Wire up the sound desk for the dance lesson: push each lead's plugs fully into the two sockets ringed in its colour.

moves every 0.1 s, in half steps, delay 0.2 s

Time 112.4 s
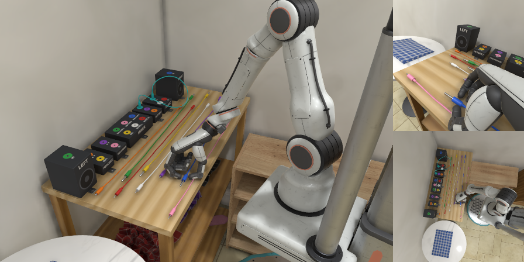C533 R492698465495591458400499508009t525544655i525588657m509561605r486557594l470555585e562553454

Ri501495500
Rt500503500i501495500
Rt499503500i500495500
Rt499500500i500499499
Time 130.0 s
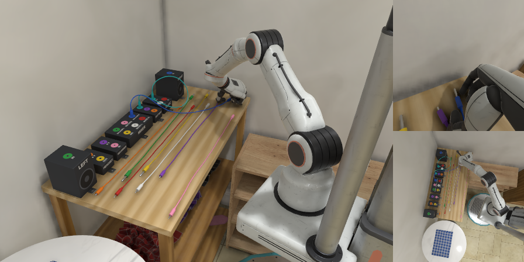C533 R545697616489591541595498530027t524533654i523601656m509562605r486557594l469555584e556586496

hold
Rt500507501i501496500
R501502498
R501500498i500495501
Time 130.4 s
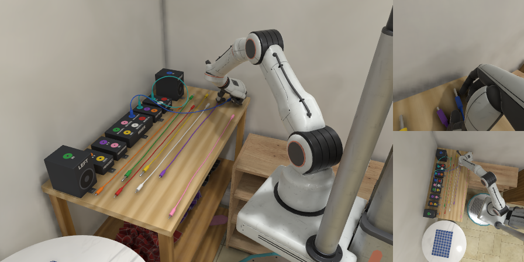C533 R545697616489591541595498530027t524533654i523600656m509562605r486557594l469555584e556586496

Ri500496500
Ri500495500
Rt500502500i501495500
Rt500503500i501495500
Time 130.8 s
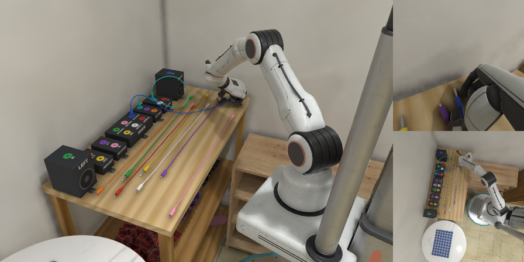C533 R545697616489591541595498530018t525539655i524595657m509562605r486557594l469555584e556586496

Ri501495500
Rt499503500i500495500
Rt499503500i500495500
Rt499502499i500497498
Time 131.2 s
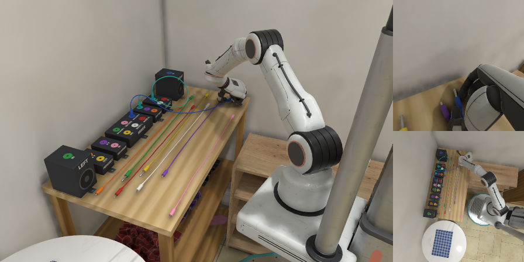C533 R545697616489591541595498530013t525541655i525589657m509561605r486557594l469555584e556586496

Rt500510496i502489495m500500497r500501497l501500498
Rt501518493i503482491m500500495r500500496l501501496
Rt502519492i504482491r500500496
Rt501512496i502489496m500500495r500500496l501501496
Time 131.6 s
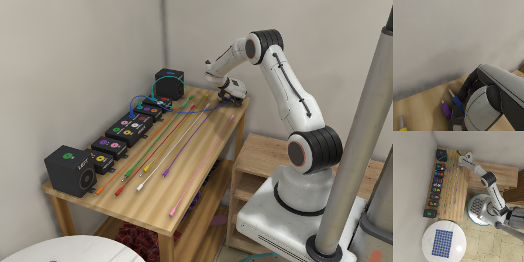C533 R545698616489591541595498530004t525546653i526582654m509561603r486557592l470556583e556586496

Rt501508498i501493498m500500496r500500496l501501497
Rt500505499i499495499m500500496r500501496l501501497
Rt501507498i501492497m500500496r500501496l500501497
Rt501510497i502489496m500500496r500501496l500501497
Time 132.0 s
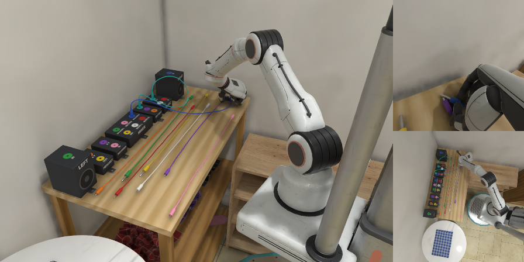C533 R545697616489591541595498530000t525551652i527579655m509561597r486557587l470557578e556586496

Rt501512495i502487494m500500496r500501496l500501497
Rt502515494i503485493m500501496r500501496l500501497
Rt502517493i503483491l500501497
Rt503519491i504481489m500502498r499502498
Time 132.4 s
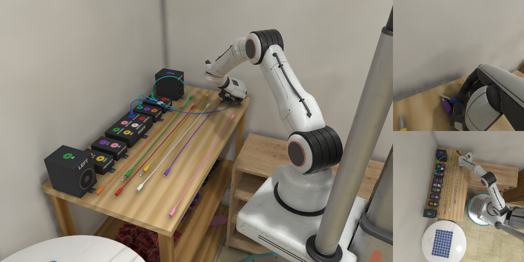C533 R546697616489591541595498530000t524551653i526579656m509562592r486559582l469559574e556586496

Rt503520490m500502498
Rt504521490i499481489r499502499
hold
hold
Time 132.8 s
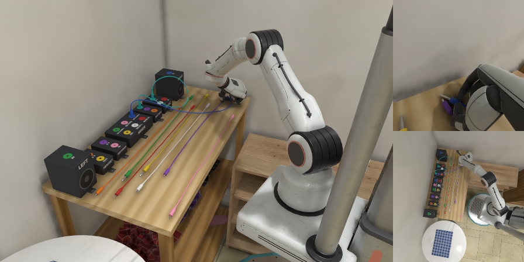C533 R545697616489591541595498530000t523551653i526578656m509564589r486560580l469559572e556586496

hold
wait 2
Ri504480488m500500501
R499502496t503515493i503486492m500500503r500499502l501499502
Rt502504498i501498497m500498509r500499505l501497507
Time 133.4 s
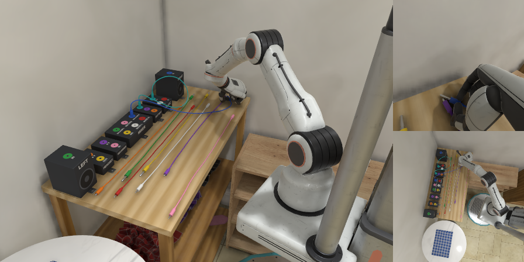C533 R545697616489591541595498530000t523552654i526578657m509564589r486561580l469559572e556586496

Rt501496501i499507500m500497512r500497512l501498508
Rt501495501i498508500m500499509l501498509
Rt500495501i498508501m500502506
Rt500496501i499504500m500500503r500500503l501499504
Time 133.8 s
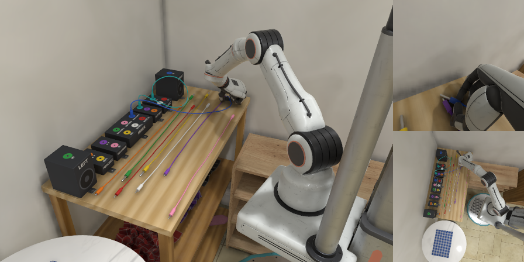C533 R545697616489591541595498530000t524551654i527580656m509562597r486559586l469557578e556586496

Ri500501500m500500503r500500502
Rt499497501i500499500l500500501
Rm500500502
hold
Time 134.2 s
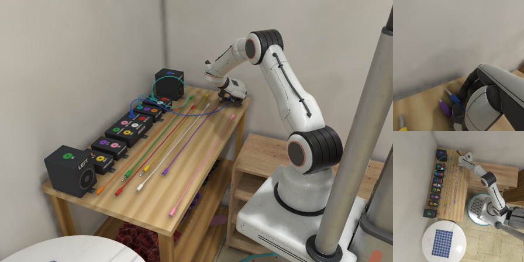C533 R545697616489591541595498530006t525547654i525588656m509562603r486557593l470556584e556586496

Ri500499500
Rt499499501
hold
R499500502
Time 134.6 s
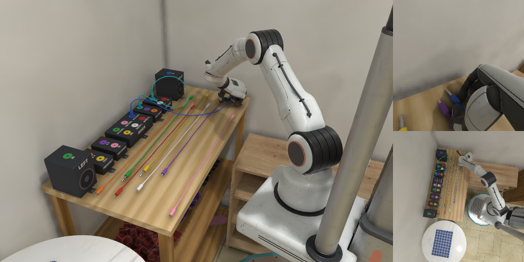C533 R545697616489591541595498530007t525546654i525587657m509562605r486557594l470556584e556586496

R499500504
R499500504t499500501
R499500504
hold
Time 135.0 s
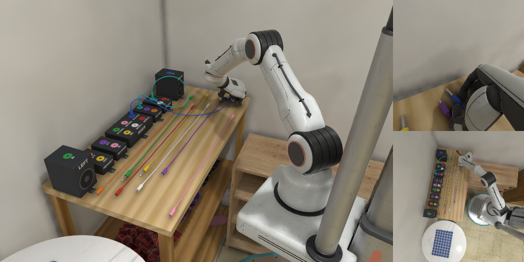C533 R545697617489591541595498530007t524546654i525587657m509562605r486557594l470556584e556587496

hold
hold
Rt501504501i501495500
Rt501504500
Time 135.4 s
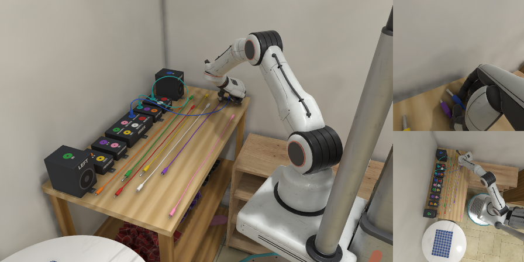C533 R545697618489591541595498530006t523547655i525587657m509562605r486557594l470556584e555587496

Rt501504500i501495500
Rt500501499i500497499
Rt501509496i501490495m500500497r500500497l501500498
Rt502517491i503483490m500499495r500500496l501501496
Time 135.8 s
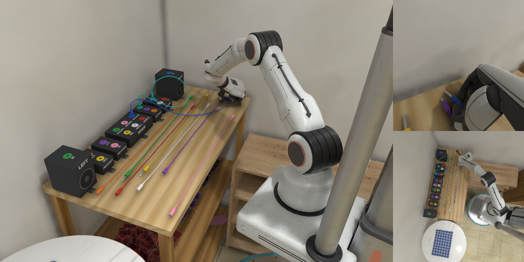C533 R544697618489591541595498530002t524550655i526583657m509562605r486557594l470556584e555587496

Rt503519490i504482489r500500496
Rt503514494i503487493m500500495r500500496l501501496
Rt502509497i500491496m500500495r500500496l501501497
Rt502508498i497493497r500501496l501501497
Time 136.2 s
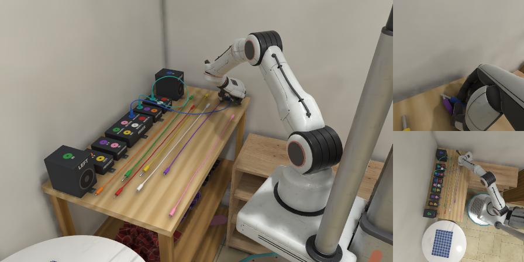C533 R545698618489591541595498530000t524552653i528580656m509561601r486557590l470556581e555587496

Rt502508497i499492496m500500496r500501496l500501497
Rt502510496i501490495m500500496r500501496l500501497
Rt503513494i503487493m500500496r500501496l500501497
Rt503515493i503486492m500501496r500501496l500501497
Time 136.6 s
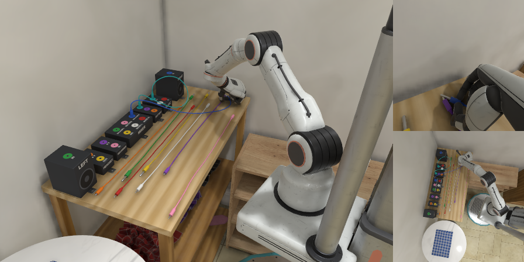C533 R545697618489591541595498530000t523552654i526580656m509561596r486558586l470558577e555587496

Rt503517492i503484491l500501497
Rt504519491i503482490m500502498r499502498
Ri503481489
Rm500501499r499502499
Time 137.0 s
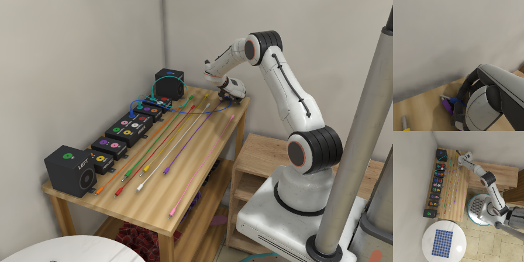C533 R545697618489591541595498530000t523553653i527580656m509562590r486559581l469559573e555587496

Rt504520490
hold
hold
hold
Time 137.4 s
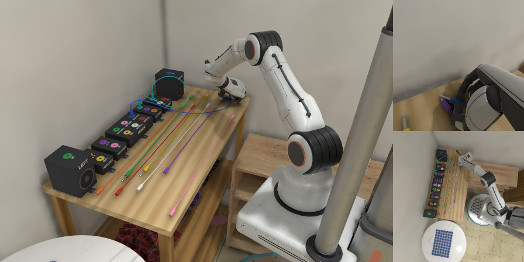C533 R545697618489591541595498530000t523553654i529579656m509564589r486561580l469560572e555587496

hold
hold
hold
R500478498500498500500
R496454499500494498500
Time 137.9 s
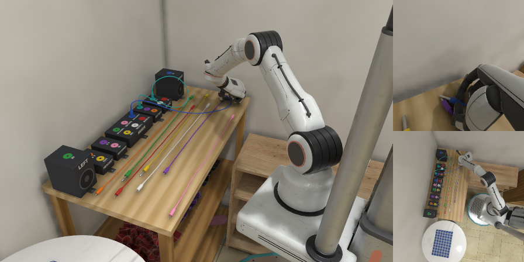C533 R545697618489591541595498530000t523553654i529579656m509564589r486561580l469560572e555587496

R482436500499480496500t504518491i501483490
R469438499499466494500t504514494i500486493m500501499r500501499
R459442499498456490500t503510496i500490495m500501498r500501498l500501499
R455444500499448488500i502490495m500500499r500501499l500500499
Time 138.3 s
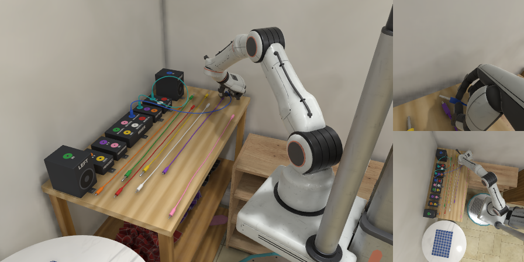C533 R543690618488591539593497536000t522553654i527579656m509564589r486561580l469560572e556583494

R455446502501446485500t503512494i502488493
R460450503503446485500t504515493i503486492m500499501l501499501
R461450507507444484500t504517492i503484491m500500501
R465452508508446484500t504518491i503482490
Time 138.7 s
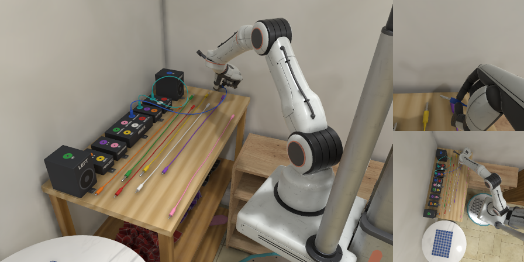C533 R533678618483593533573489567000t522553654i526579657m509564588r486562579l468560571e559575488

R465454510510446481500t505520489i504481488
R464456513510446481500
R464458513512446481500t505521489
R462458511514446480500
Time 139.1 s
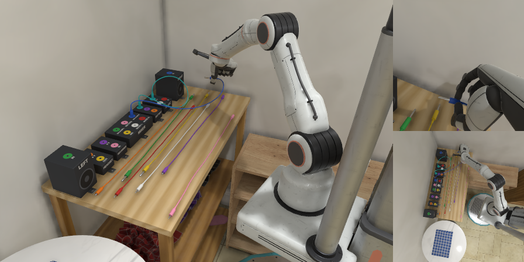C533 R525668620484594531538477590000t522553655i532578656m509564589r486562579l469559572e562570484

R457460508516446480500
R452462507518446481500
R450464506518446481500
R450466506518448481500
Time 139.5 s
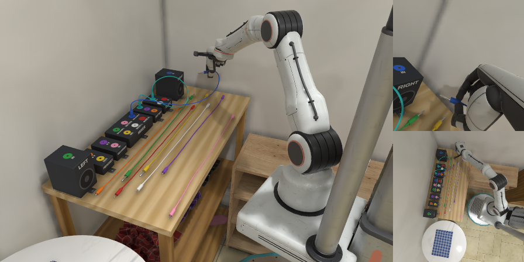C533 R516660622486593533496466594000t522553654i527579657m509564589r486562579l469559572e564569483

R450466507523448482500
R451468509526448481500
R451468509528450481500
R450472507528450481500
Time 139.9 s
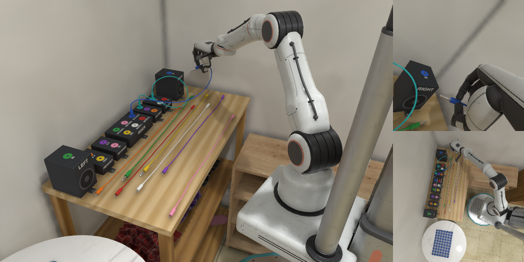C533 R505654624486590541455457578000t522553654i527579657m509564589r486562579l469559572e565570484

R452478507530450481500
R454482507532450480500
R454486507534450480500
R454486507537452481500
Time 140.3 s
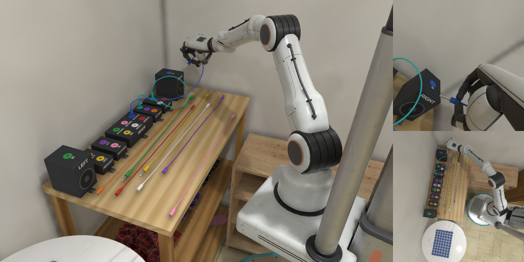C533 R494648627483582554424454545000t522553654i527579657m509564589r486562579l469559572e565573488

R455488509537454481500
R455490509539452483500
R457492508541452482500
R459492508541454484500
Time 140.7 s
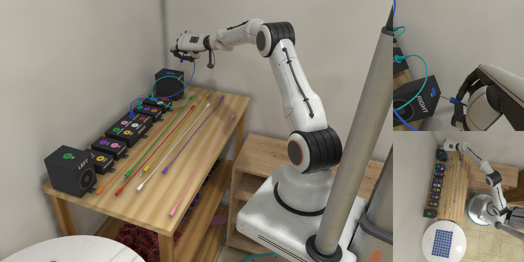C533 R484644629474569567408462503000t522553654i527579657m509564589r486562579l469559572e563581494

R462494503540458487500
R469500499538462487500
R475504498533468490500
R481508496529472493500
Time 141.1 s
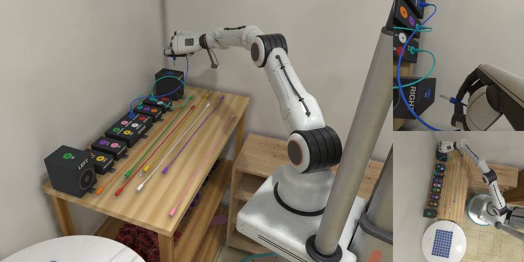C533 R472642631456550575411483459000t522553654i527579657m509564589r486562579l469559572e561595503

R485518495523478495500
R491522496518486496500
R495516495510492498500
Rt505519490i503482489
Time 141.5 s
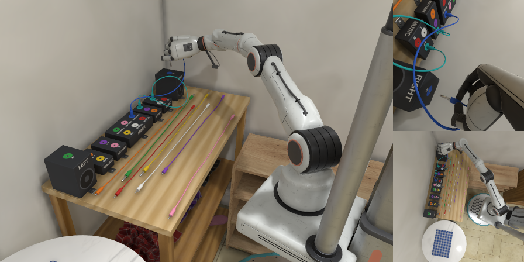C533 R468643631445538575419497442000t522553654i527579657m509564589r486562579l469559572e560602506

Rt504515493i502486492m500500499l500501499
Rt503511496i501490495m500501498r500501498
R500498498t503510496i502491495m500500499r500500499
R497506497l501500501
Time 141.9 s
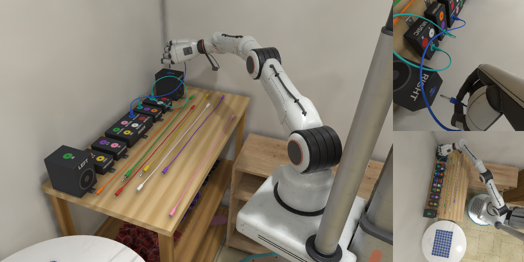C533 R467646630443536574421500439000t522553654i526579657m509564589r486562579l469559572e560604507

R495516495i502490495m500499501
R495518495
R499514496
R501508496
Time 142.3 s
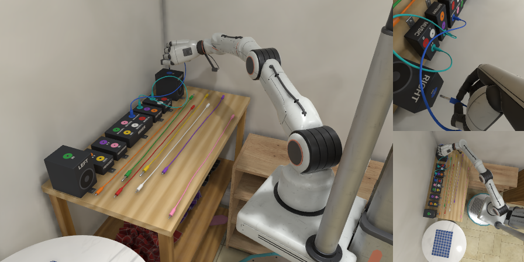C533 R467647630443536574421500439000t522552655i526579657m509564588r486562578l469560571e559605507

R501506498
R500506498
R501506498
R501502496
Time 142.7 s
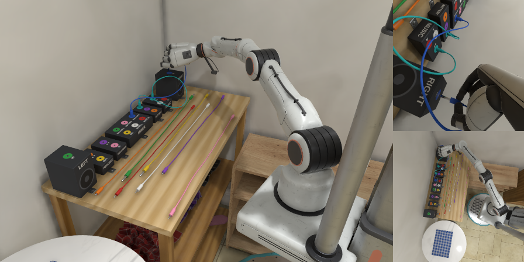C533 R466650630443536574421500439000t522552655i526579657m509564588r486562579l469560572e559605507

R501500496
hold
hold
hold
